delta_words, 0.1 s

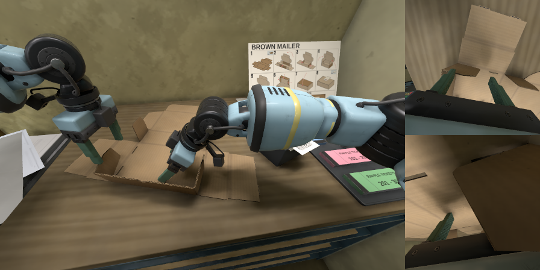R -98 336 274, -57 82 9, -15 0 -99, 90. L -247 266 273, 0 100 -1, 14 1 99, 77. Base. Head -1 40. Camera 354, 0 64 77, 100 0 0

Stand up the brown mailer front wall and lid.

R down 7 near 2 tipright 2 close 30 L right 1 down 14 away 23 tipaway 1 close 1 B500500500 E500499
